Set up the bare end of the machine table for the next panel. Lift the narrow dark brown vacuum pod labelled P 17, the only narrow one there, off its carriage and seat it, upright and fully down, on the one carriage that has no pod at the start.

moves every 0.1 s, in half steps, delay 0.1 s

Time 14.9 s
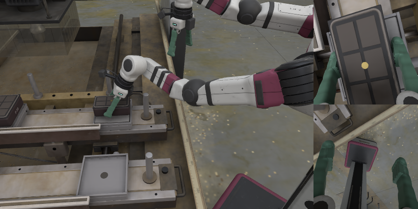C540 R523612465500600500566500575100e581575467 L452658434449586497494500600084e532615403

hold
hold
L502496500
hold
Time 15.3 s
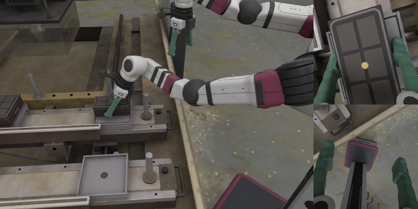C540 R523611465500600500566500575100e581575467 L453658434449586497494500600084e532615403

hold
hold
hold
L502494500
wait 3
L502498500500500500516
hold
hold
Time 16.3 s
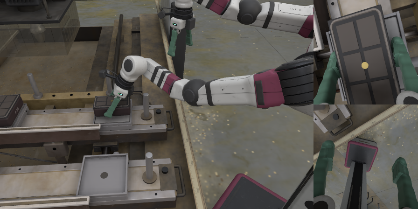C540 R523611465500600500566500575100e581575467 L453658434449586497494500600084e532615403

hold
hold
hold
hold
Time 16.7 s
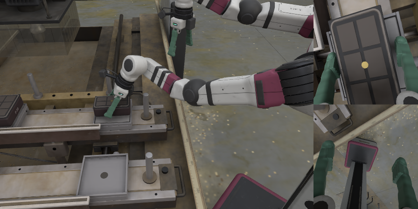C540 R523611465500600500566500575100e581575467 L453658434449586497494500600098e532615403

hold
L502500500
L506494500
L514482500
L524464500
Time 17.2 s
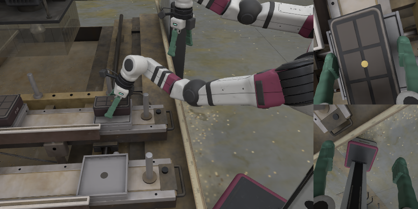C540 R523611465500600500566500575100e581575467 L453658434449586497494500600100e532616403

L532446502
L538434504
L542432504
L536442502
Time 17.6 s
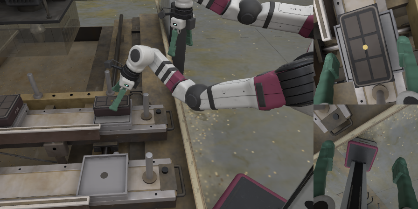C540 R523611465500600500566500575100e581575467 L460647435449586498494499600100e534619402

L528454502
L518468502
L510482500
hold
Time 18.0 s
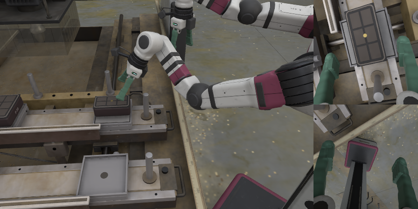C540 R523611465500600500566500575100e581575467 L466636435449586497494500600100e535619403

hold
hold
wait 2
L498500502
hold
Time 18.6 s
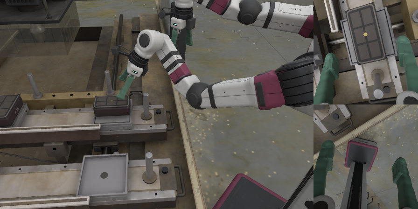C540 R523611465500600500566500575100e581575467 L467635435449586497494500600100e535619404

L500500500
hold
hold
hold
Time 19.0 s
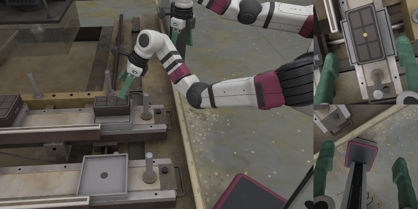C540 R523611465500600500566500575100e581575467 L466636435449586497494500600100e535619404

hold
hold
hold
hold
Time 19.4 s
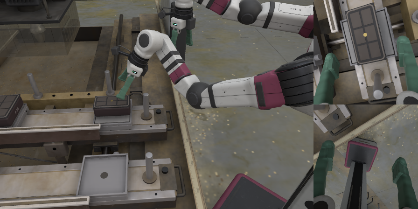C540 R523611465500600500566500575100e581575467 L466636435449586497494500600100e535619404

done
